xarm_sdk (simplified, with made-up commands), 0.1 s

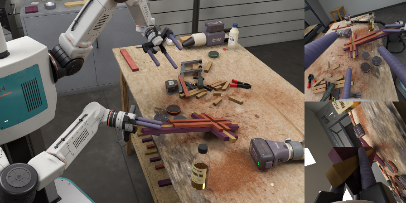R 493 333 117, 83 54 -11, 7 -30 -95, 28. L 322 599 242, 90 -27 -34, -30 -95 -5, 116. Camera 1119 -342 860, -58 59 -56, 72 69 -1
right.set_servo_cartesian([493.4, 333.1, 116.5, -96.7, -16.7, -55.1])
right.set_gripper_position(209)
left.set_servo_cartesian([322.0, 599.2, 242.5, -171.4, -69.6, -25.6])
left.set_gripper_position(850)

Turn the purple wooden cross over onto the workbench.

right.set_servo_cartesian([482.2, 326.5, 71.7, -93.5, -8.6, -56.3])
right.set_gripper_position(1)
left.set_servo_cartesian([321.7, 599.2, 242.6, -171.1, -69.7, -25.9])
